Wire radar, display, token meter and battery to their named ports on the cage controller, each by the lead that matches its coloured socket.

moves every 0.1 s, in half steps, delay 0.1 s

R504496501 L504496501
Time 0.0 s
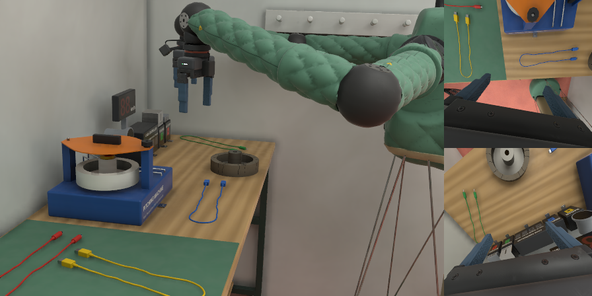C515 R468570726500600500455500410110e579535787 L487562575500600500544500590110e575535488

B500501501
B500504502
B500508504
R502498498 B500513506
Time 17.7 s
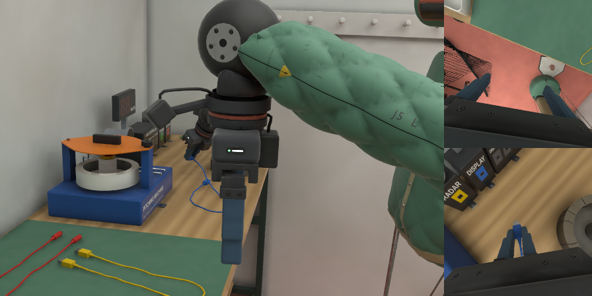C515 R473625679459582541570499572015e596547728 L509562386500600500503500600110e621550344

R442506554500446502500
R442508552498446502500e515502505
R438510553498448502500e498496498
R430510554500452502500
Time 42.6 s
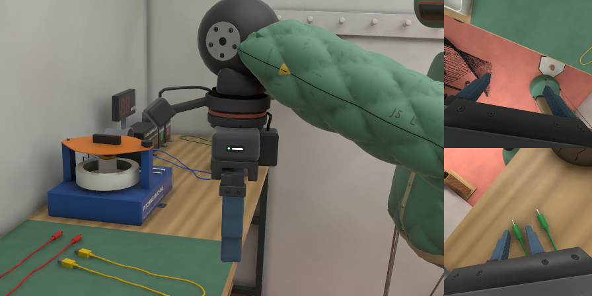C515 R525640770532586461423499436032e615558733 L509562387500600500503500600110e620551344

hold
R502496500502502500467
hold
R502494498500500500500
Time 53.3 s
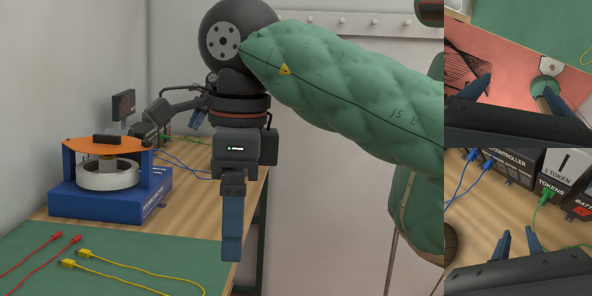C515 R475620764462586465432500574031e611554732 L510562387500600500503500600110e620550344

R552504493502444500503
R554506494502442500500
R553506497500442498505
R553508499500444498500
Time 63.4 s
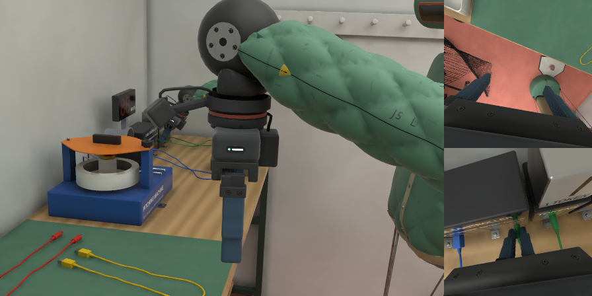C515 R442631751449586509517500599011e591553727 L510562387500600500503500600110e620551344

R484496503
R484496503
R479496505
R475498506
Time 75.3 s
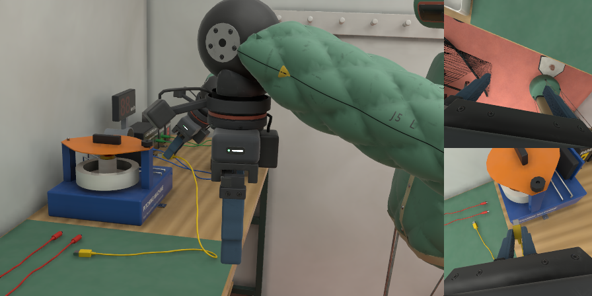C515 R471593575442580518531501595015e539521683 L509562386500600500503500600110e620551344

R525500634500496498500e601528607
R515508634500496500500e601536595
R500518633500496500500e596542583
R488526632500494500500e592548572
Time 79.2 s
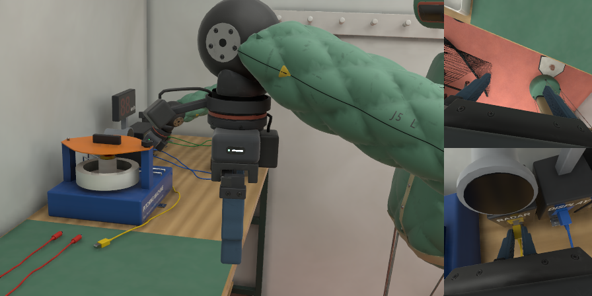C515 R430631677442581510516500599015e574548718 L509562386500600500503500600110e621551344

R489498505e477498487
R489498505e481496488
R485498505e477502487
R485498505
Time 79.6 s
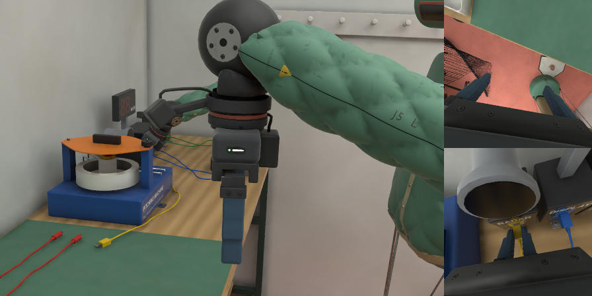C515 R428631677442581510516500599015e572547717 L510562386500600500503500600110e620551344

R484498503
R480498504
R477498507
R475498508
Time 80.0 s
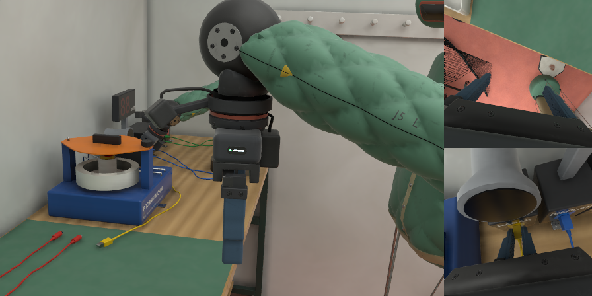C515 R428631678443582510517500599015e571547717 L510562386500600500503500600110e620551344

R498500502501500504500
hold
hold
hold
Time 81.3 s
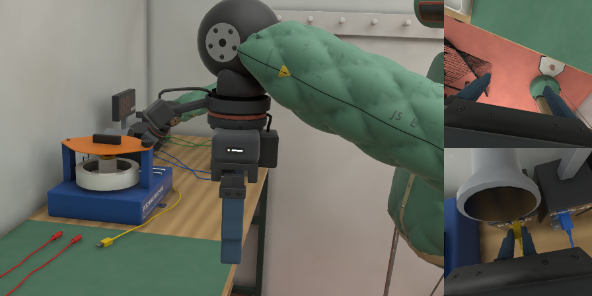C515 R428631678443581510517500599015e572547717 L509562386500600500503500600110e620551344

hold
R502496502
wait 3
R502496502500500500515
hold
hold
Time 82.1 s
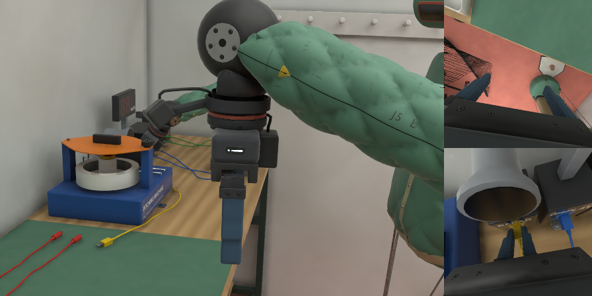C515 R428631678443581510517500599015e572547717 L509562386500600500503500600110e621551344

hold
hold
R508490500500500502500
R518472498
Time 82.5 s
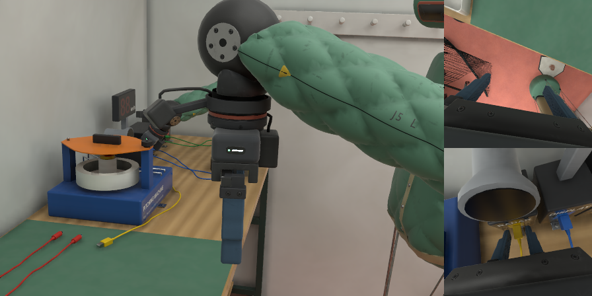C515 R428630678443581510517500599030e572547717 L509562386500600500503500600110e621551344

R541454489500498502500
R564444476500496500500
R589448458498492500500e550490524
R600458443498488500503e559492526
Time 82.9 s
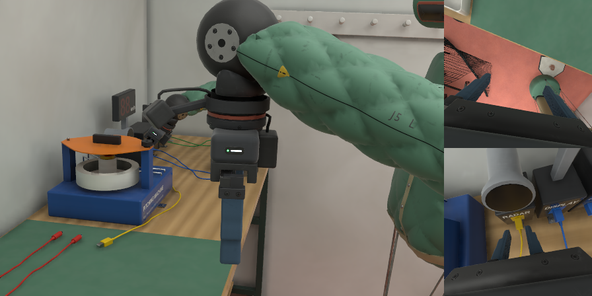C515 R436623675442581509515500599030e580546721 L509562386500600500503500600110e621551344

R607472436500484500500e554504523
R609480429500482498500e552510521
R603482420500482498500e540504516
R595484412500482498500e524504509
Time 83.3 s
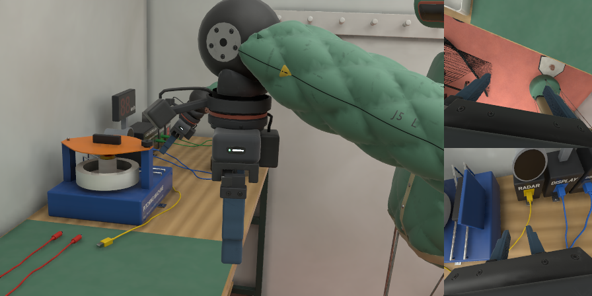C515 R457616661441581503505500600033e594546727 L510562386500600500503500600110e621550344

R582480398500480498500e504498501
R565478387500480498500e475488489
R543478380500480498500e451480482
R527476373500480498503e428470471
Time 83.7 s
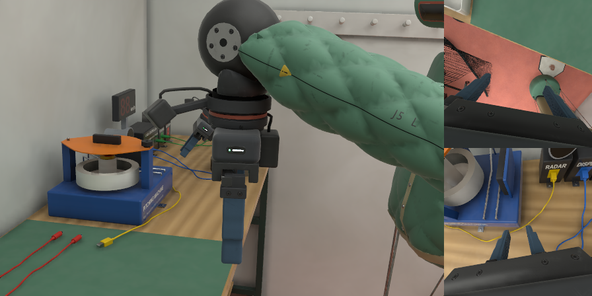C515 R475611637442581495490499599033e595545727 L510562386500600500503500600110e620551344

R513478370500480498500e409468459
R500478369500480498500e396464447
R490478369499482496500e391466442
R482476371500482498500e389464432
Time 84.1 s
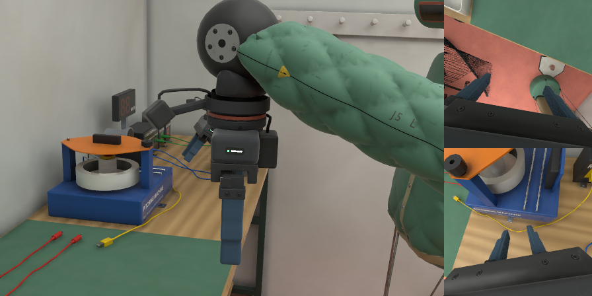C515 R477607610444582486476500597036e575537718 L509562386500600500503500600110e620551344

R477480376500482498500e392468425
R473482375500482498500e392472419
R469492378500482498500e395480412
R463500377502480498503e395486404
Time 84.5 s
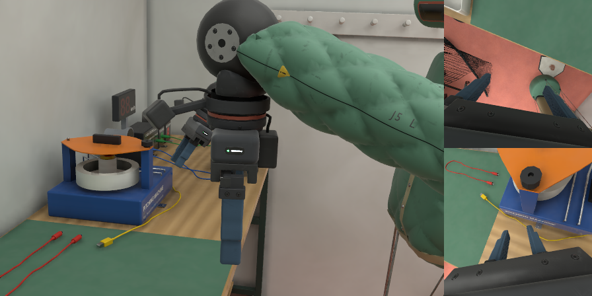C515 R472604587448583481465500594036e559532706 L509562386500600500503500600110e620551344

R456516383502480498500e398496399
R448532393501480496500e407508404
R439552407501480496500e414524408
R431570429502480498500e424540414
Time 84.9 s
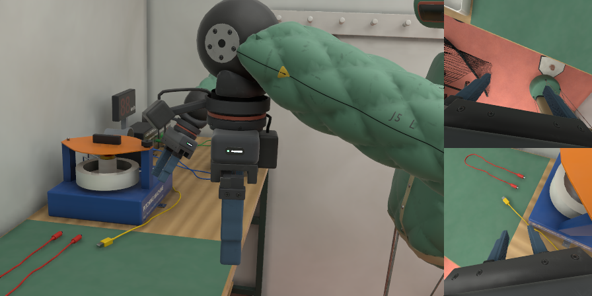C515 R460609559454585474451500587039e535531683 L509562386500600500503500600110e620551344

R434578449502484498500e437550428
R440576462502486498500e447550434
R453562471500488498500e460540447
R468540483500492500500e471530459
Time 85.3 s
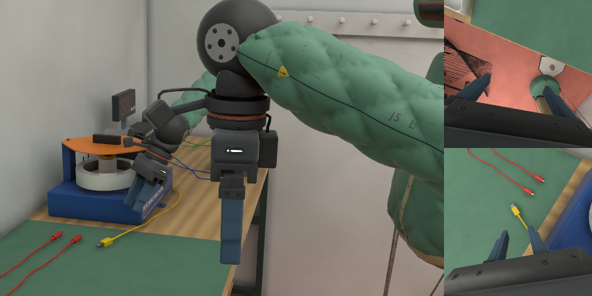C515 R447625547460587470441500581039e525539670 L509562386500600500503500600110e620551344

R484520493
R496504499
R501498504
hold
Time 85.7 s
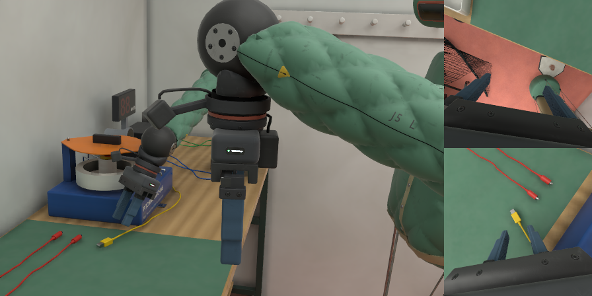C515 R443629545460587469439500579039e523541668 L510562386500600500503500600110e621551344

hold
hold
R492504493500496500500
R484510485500492500497
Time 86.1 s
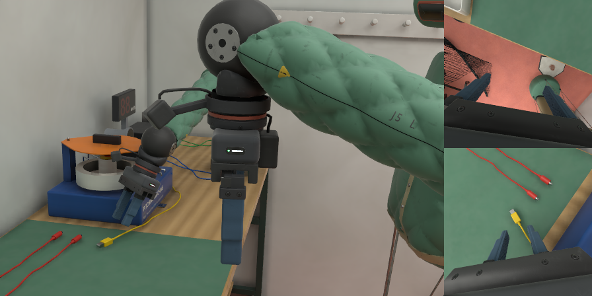C515 R443630545461587469438500578039e523542668 L509562386500600500503500600110e621550344

R477518478500488500500
R474522477500488500500
R475526481500490500500
R483528487498492500500
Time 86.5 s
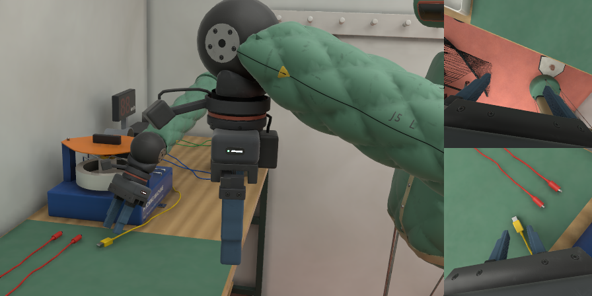C515 R437635540464587466432500573036e519546662 L509562386500600500503500600110e621550344

R492526493
R500520498
R502514502
R502506502
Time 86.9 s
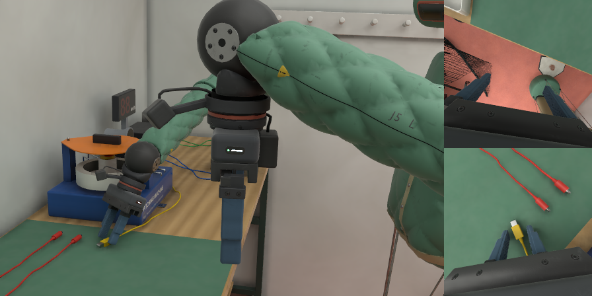C515 R436640539464587465430501572036e519549661 L509562386500600500503500600110e621551344

hold
R502498502
R502498502500500502463
hold
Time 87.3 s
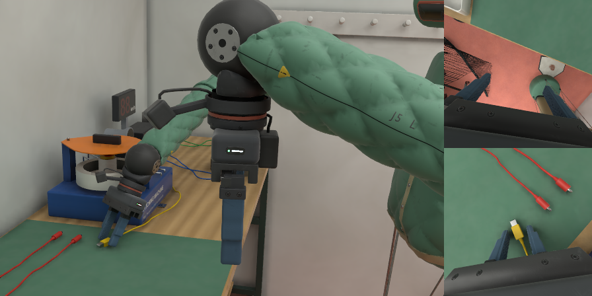C515 R436641539464587465431500572036e518550661 L509562386500600500503500600110e621551344

hold
hold
hold
hold
R500476502e495490489
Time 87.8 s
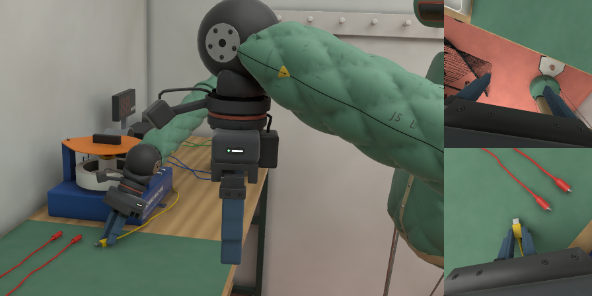C515 R436641539464586465430500572016e518550661 L509562386500600500503500600110e621550344

R505452505
R530432516502504498500
R562426529503508497500
R586428545503512497500e533450546
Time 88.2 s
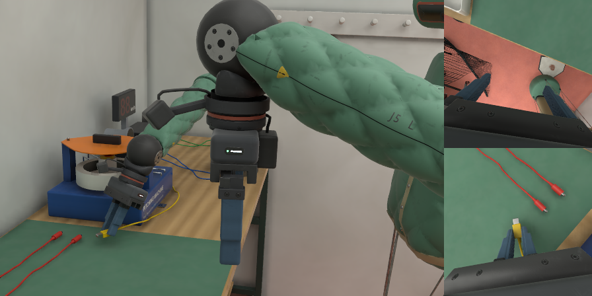C515 R438633540464587466431500573016e520544663 L509562386500600500503500600110e621551344

R602436553503514495500e541450555
R606446563503516493500
R603452569503516493500
R595460586503518495500e561476575
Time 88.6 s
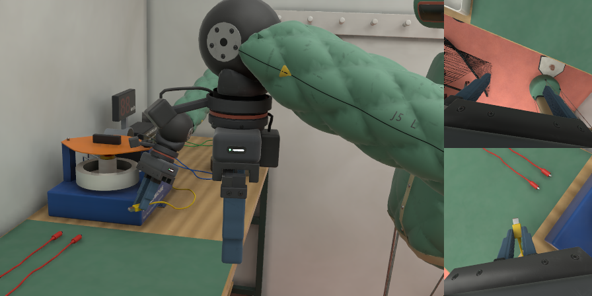C515 R457620551463588471439500579016e530534676 L510562386500600500503500600110e621551344

R582470603503518495500e568484575
R569476618503518497500e580494587
R558484624502518498500e586506586
R544490627502518498500e590512583
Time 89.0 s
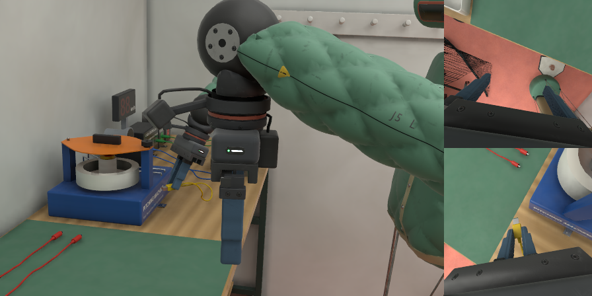C515 R475613571462590478449500586016e546530695 L509562386500600500503500600110e620551344

R537494631502518498500e596516581
R531498632500516498500e598522573
R527502633500516498500e601530570
R520502637500516500500e602534562
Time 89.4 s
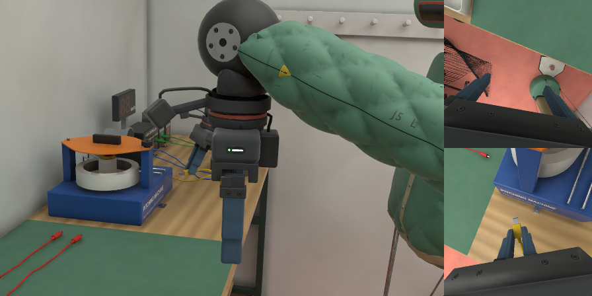C515 R483612597460590483461500592016e568533713 L509562386500600500503500600110e621551344

R518504637502516500500e603534557
R513504636500516500500e601536550
R511504635500516502500e594534539
R505506636500516502500
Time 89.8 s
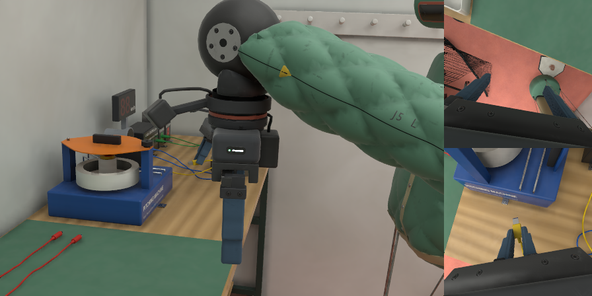C515 R487613629458590488473501596016e598543728 L509562386500600500503500600110e620551344

R502510633500516502500
R497510636500518502500
R491512637500518502500
R484512632500516502500e545518509
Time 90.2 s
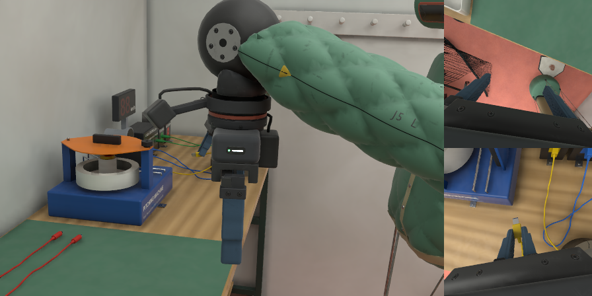C515 R487615657456590493485501599016e616551733 L510562386500600500503500600110e620551344

R478512632500516502500e532510505
R469514630501516504500
R462520627501518506500
R450520619501518506500
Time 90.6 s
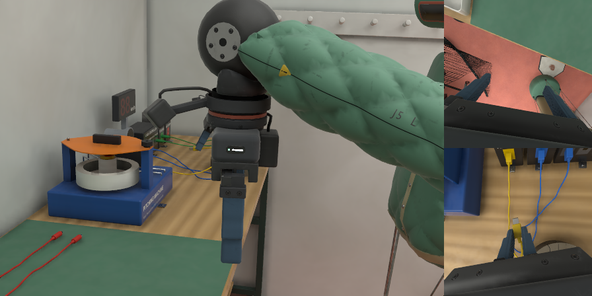C515 R481619685454589498496501600016e623554734 L509562386500600500503500600110e620551344

R441522613501516506500
R430524612501516506500e449484491
R427524608501516506500e438484489
R423524605501514506500e429480485
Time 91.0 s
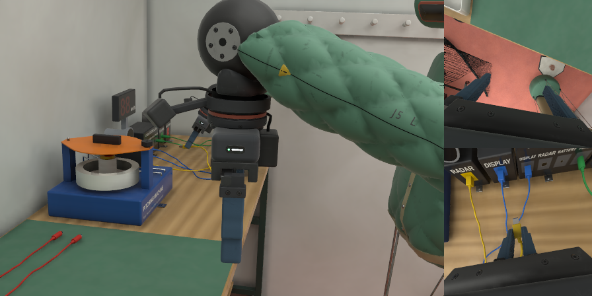C515 R468624709451587503508501600015e615552733 L509562387500600500503500600110e620550344

R421526597501514506500
R425520568503510505500
R433518539503506503500
R456510516
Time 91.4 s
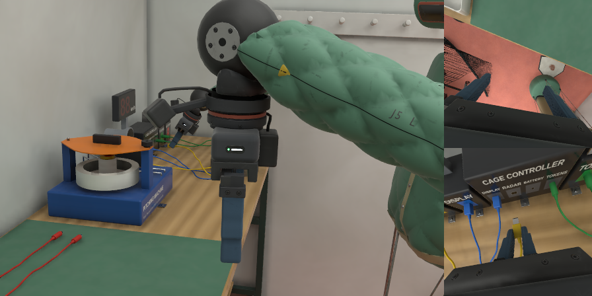C515 R454629726449586508516501599015e605550731 L509562387500600500503500600110e620551344

R476502503
hold
hold
hold
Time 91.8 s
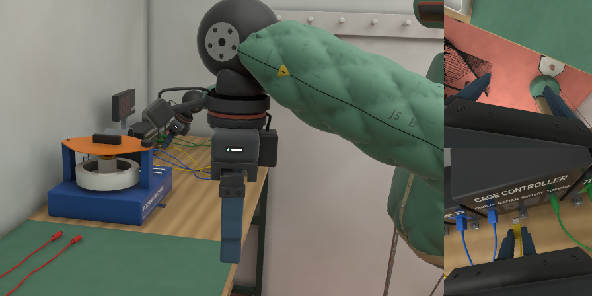C515 R448631729449585509517500599015e598550729 L509562387500600500503500600110e620551344

hold
R500498498
hold
hold
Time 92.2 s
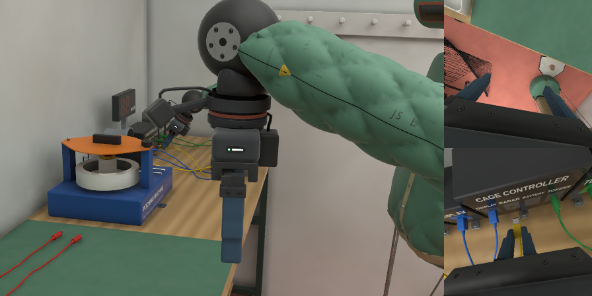C515 R447631728448585509517500599015e598550729 L509562386500600500503500600110e620551344

R502494498
hold
hold
R502498500
hold
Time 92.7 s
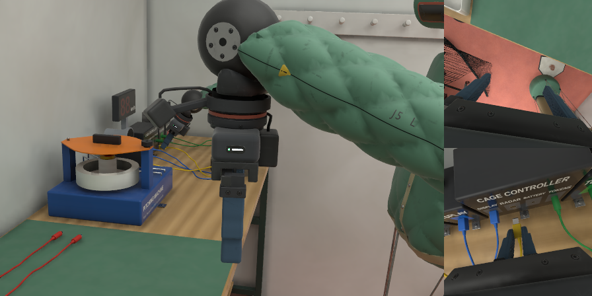C515 R447631728448585509517500599015e598550729 L509562386500600500503500600110e620551344

R500498500
R494496501
R490496502
R490496502
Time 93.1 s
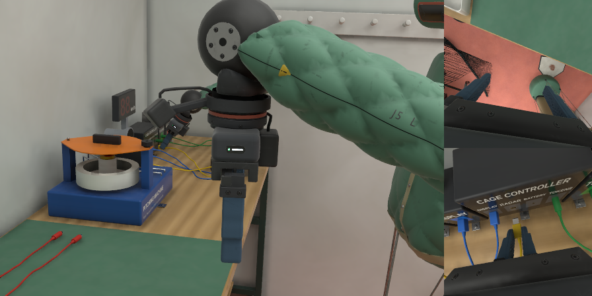C515 R446631728448585509517500599015e597550728 L509562386500600500503500600110e620551344

R492496500
R492496500
R490496502
R490496502
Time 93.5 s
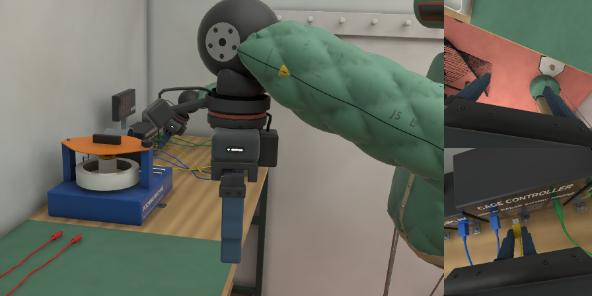C515 R443631729448585509517500599015e594549727 L509562386500600500503500600110e620551344

R490498502
R492498502
R492498502
R492496502
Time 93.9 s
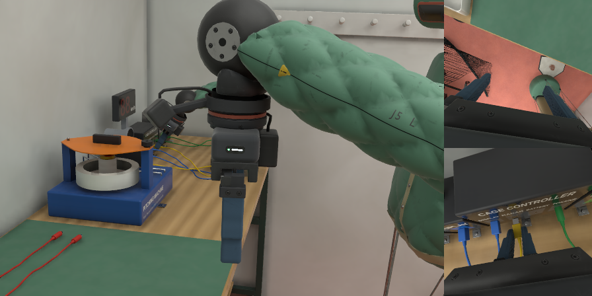C515 R441631729448585509517500599015e592549726 L509562386500600500503500600110e620551344

R492496502
R492496500
R490498502
R488498503
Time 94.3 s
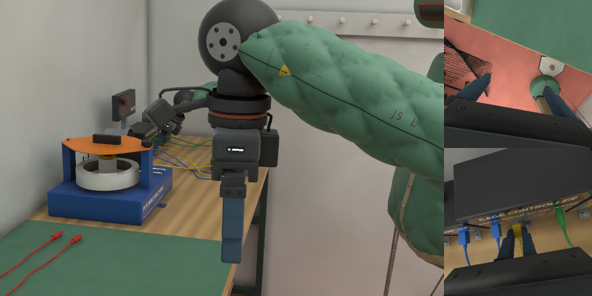C515 R439631730449585509517500599015e590549726 L510562386500600500503500600110e620551344

R488498503
R488498503
R484498503
R484498503
